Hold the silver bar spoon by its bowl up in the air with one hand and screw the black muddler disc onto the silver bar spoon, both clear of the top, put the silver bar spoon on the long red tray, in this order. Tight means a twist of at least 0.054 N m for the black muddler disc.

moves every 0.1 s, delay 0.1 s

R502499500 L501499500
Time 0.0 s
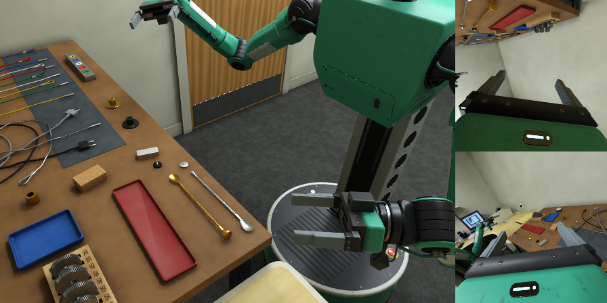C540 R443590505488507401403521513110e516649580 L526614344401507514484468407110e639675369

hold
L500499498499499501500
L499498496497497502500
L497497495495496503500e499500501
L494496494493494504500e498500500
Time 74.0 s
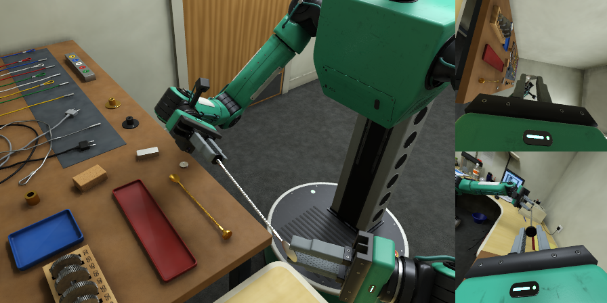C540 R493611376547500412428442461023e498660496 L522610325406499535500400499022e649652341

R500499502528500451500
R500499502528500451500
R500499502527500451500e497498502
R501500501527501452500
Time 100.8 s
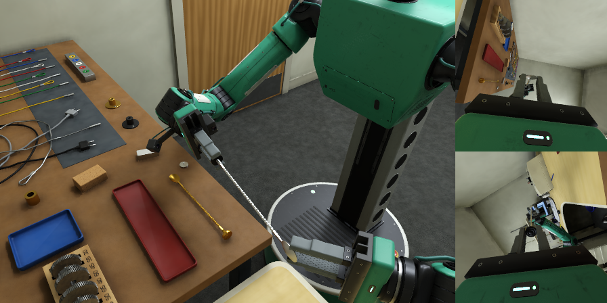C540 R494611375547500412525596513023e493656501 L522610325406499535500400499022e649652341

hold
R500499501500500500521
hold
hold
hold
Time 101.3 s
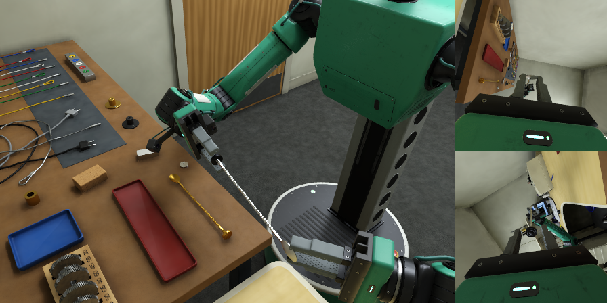C540 R494611375547500412524596513044e492656501 L522610325406499535500400499022e649652341

R500499504
R498499507
R494499513
R490499520e501503512
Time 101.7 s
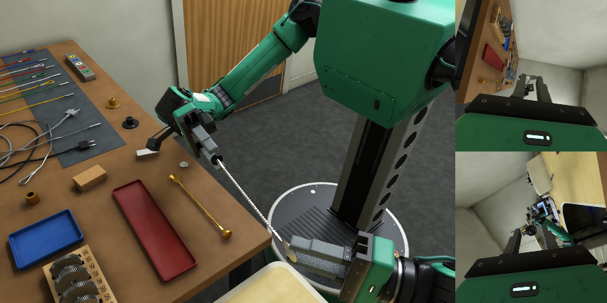C540 R493611377547500412525596513044e492656502 L522610325406499535500400499022e649652341

R486499526500500500516 L500499501
R484499530 L500499499500500499500
R483499533 L495500500500499497500
R482499535 L488501505500498494500
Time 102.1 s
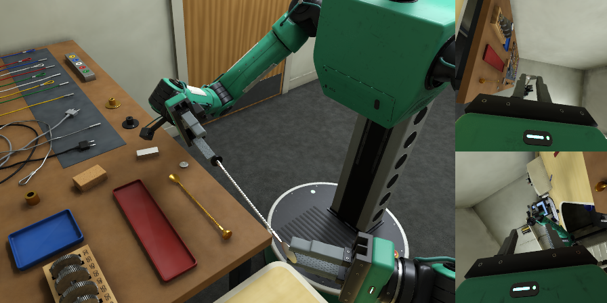C540 R488611386547501412525596514060e492657509 L521610325406500535500400499022e649652341

R483499531 L478503513500498492500
R489499523 L469506521500497489500
R494499513 L463508526500496488500
L461508528500497488500
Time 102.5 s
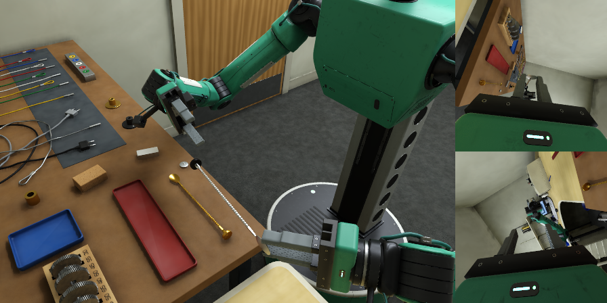C540 R481611399547501412524596514060e491657519 L510613331406514531485401499022e645647336

L462509528501497488500
L462510527501497487500
L461511527500497487500
L461511527500497488500
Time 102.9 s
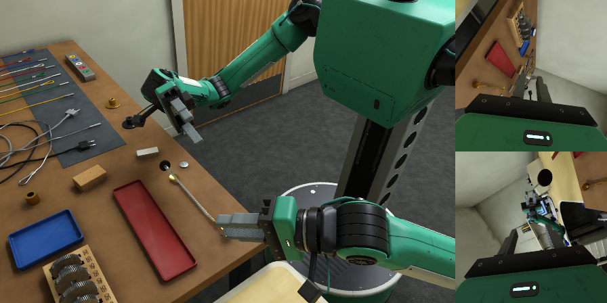C540 R481611399547501412525596514060e491657520 L494618342409531527467406498022e630641332

L462513527500496488500e451497508
L463514526501496488500
L466516524501497488500
L470518521502497487500
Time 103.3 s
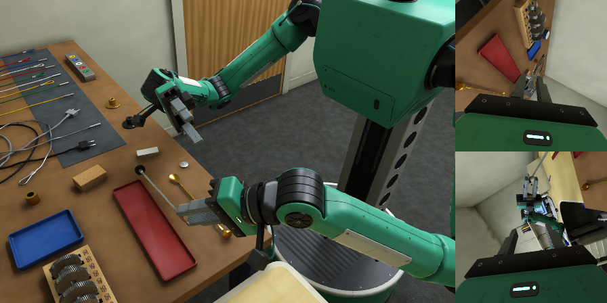C540 R481611399547500412525596514060e491657520 L477624353415547523451413495022e610639335

L479520515504495486500
L489521509506494486500
L496520504509495485500
L500518501512495485500
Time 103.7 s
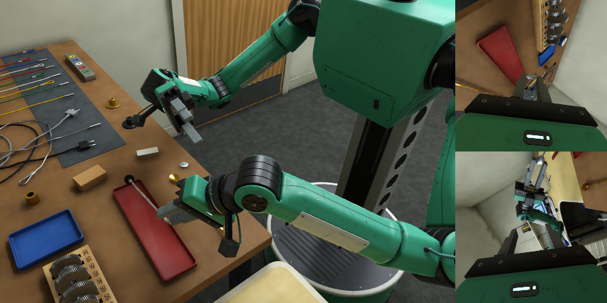C540 R481611400547500412525596514060e491657520 L469634358425563521434426486022e596636339

L501516499514494485500
L502514498515494486500
L503513497516494487500
L503513498516494487500
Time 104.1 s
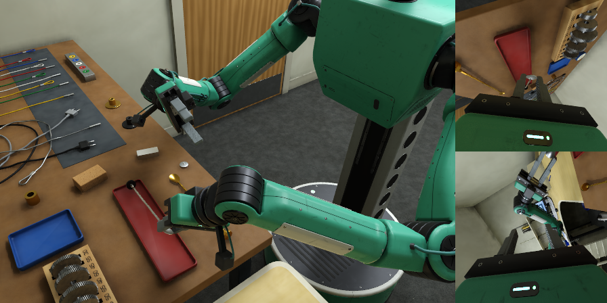C540 R481611400547500412525596514060e491657520 L469640358437572528423445469022e590633341

L502513498517495487500
L502512498517496488500e485501510
L502513498517497489500
L502516498517497490500
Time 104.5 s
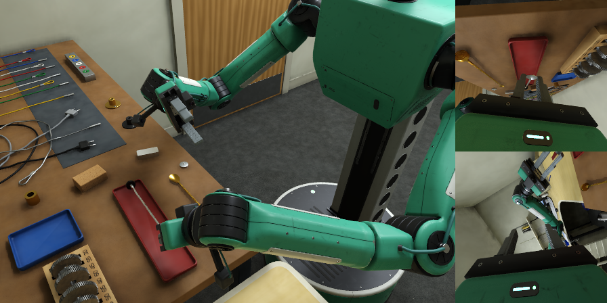C540 R481611400547500412525596514060e491657520 L469646357449575542417470452022e585633344

L502516498515497492500
L503517499514498494500
L502513500512499496500
L501509500508500497500
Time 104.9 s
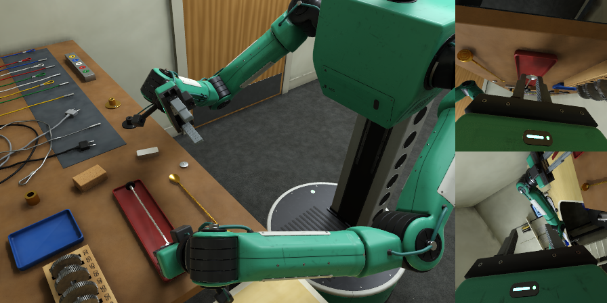C540 R481611400547500412525596514060e491657520 L470654356457568559417495445022e582634347

L501504500504500499500
hold
hold
hold
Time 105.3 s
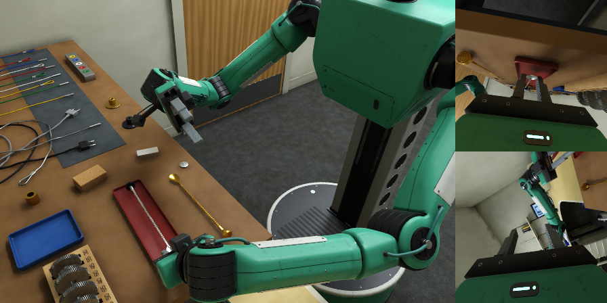C540 R481611400547500412525596514060e491657520 L470656356458566563417500445022e581635348

hold
hold
R502499500
R502499499
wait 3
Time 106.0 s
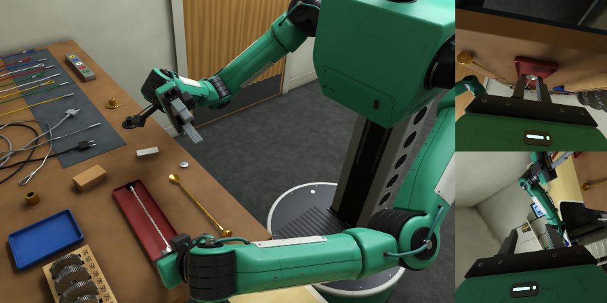C540 R481611399547500412525596514060e491657520 L470656356458566563417500445022e581635348

L501500500
L501501500
L501502501
L501503501
L501503501
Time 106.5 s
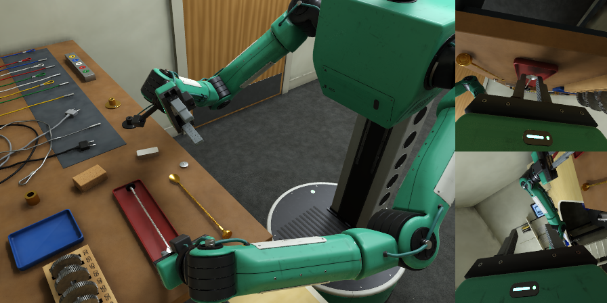C540 R481611399547500412525596514060e491657520 L470657356458566563417500445022e581635348

L501503500
L501503500
L501504500
L501503501
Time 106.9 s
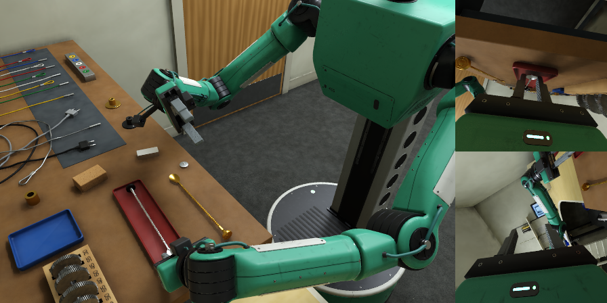C540 R481611399547500412525596514060e491657520 L469659355458565563417500445022e581636349

L501503501
L502503501
L501499500
hold
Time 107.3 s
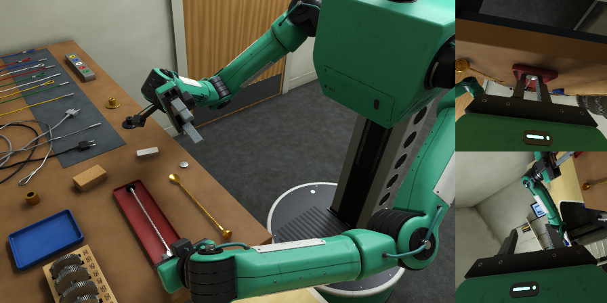C540 R481611399547500412525596514060e491657520 L469660356458565563417499445022e581636349

hold
L502499501
hold
hold
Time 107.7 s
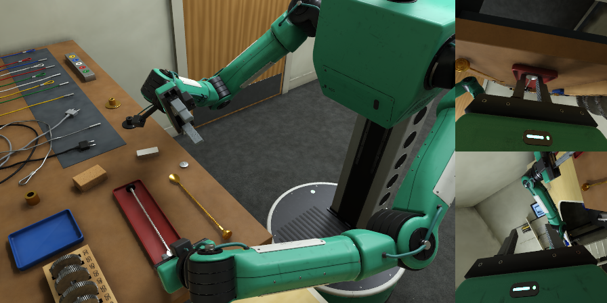C540 R481611399547500412525596514060e491657520 L469660355458565563417500445022e581636349

L501499500500500499512
hold
L501498501
hold
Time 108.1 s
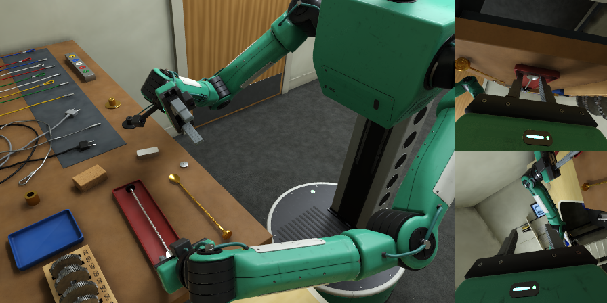C540 R481611399547500412525596514060e491657520 L470660355458565563417501445034e581636349

L501497500
L502494499
L503488498
L504481496
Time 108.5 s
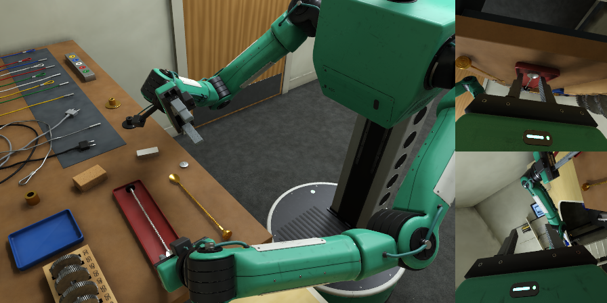C540 R481611399547500412525596514060e491657520 L470658355459566563417501445034e581635349

L506473492
L509466488
L512463484
L513462482
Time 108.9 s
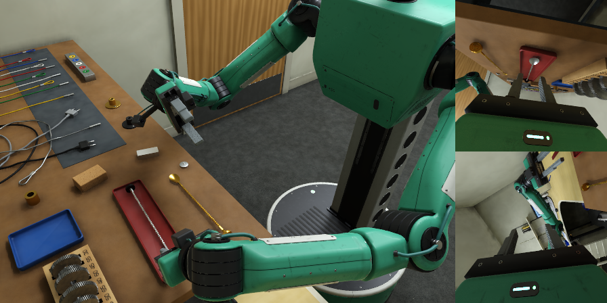C540 R481611399547500412525596514060e491657520 L472648352458566563417501445034e582631345

L512466484
L509475489
L505486494
L502493497
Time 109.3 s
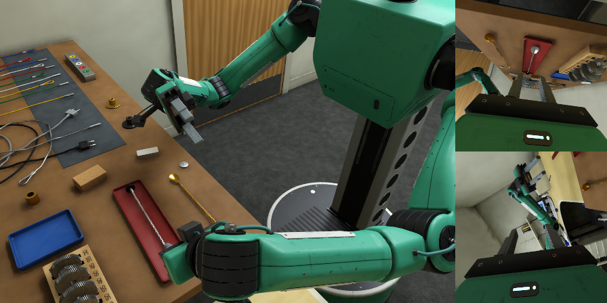C540 R481611399547500412525596514060e491657520 L476635345458566563417500445034e584625340

hold
L501499501
hold
hold
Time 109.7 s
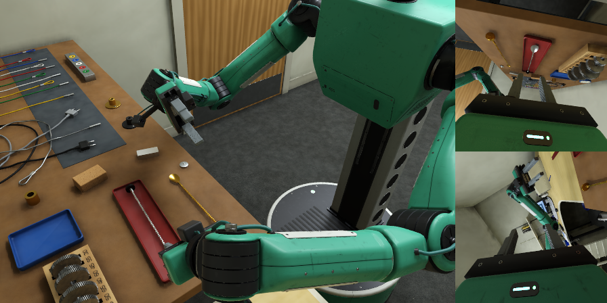C540 R481611399547500412525596514060e491657520 L477633344459566563417501445034e584624340

hold
hold
hold
hold
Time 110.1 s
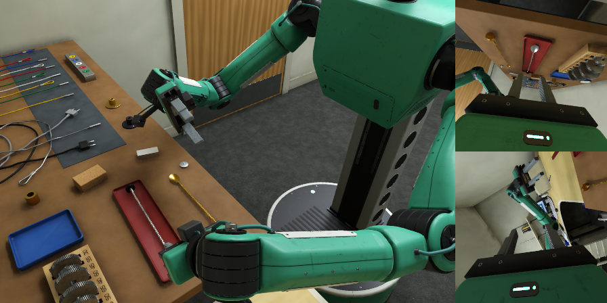C540 R481611399547500412525596514060e491657520 L477633345459566563417501445034e584624340

done
